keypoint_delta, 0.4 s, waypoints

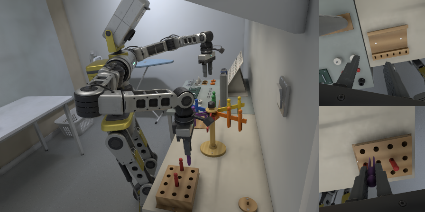R 44 460 617, 0 100 0, -27 0 -96, 14. L 241 345 1169, 1 100 0, -68 0 -73, 45. Base. Camera 628, -5 40 91, 99 13 0

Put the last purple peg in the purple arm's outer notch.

R504395626487499489510499514 B500500500
